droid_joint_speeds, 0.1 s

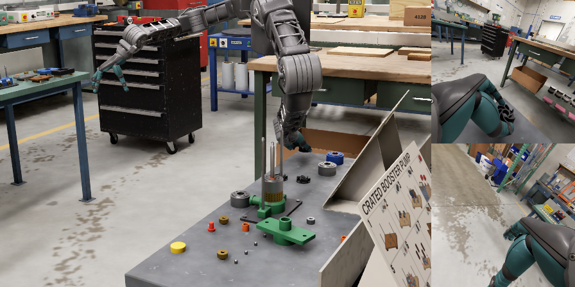R joints 67 44 -79 99 -138 67 -119, 612 -174 208, 0 0 -100, 100 0 0, 96, tips 15 -12 123, 21 106 124, 4 106 125, -13 107 122. L joints -14 70 -80 125 91 -15 -45, -84 105 39, -66 -35 -66, -46 89 -1, 24, tips 15 -19 124, 15 -71 125, 7 -43 67, -10 -41 59. Torso joints 387. Base. Camera 277 2028 663, -3 -95 -30, -100 4 -2

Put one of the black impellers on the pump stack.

[0.00, -0.01, 0.00, -0.01, 0.00, 0.00, 0.00, 0.00, 0.000, 0.000, 0.000, 0.000, 0.000, 0.000, 0.000, 0.000, 0.000, 0.000, 0.000, 0.000, 0.02, 0.50, 0.29, 0.18, 0.94, -0.42, -0.81, 0.91, 0.000, 0.000, 0.000, 0.000, 0.000, 0.000, 0.000, 0.000, -0.009, 0.000, -0.003, -0.015, 0.000, 0.000, 0.000, 0.00]
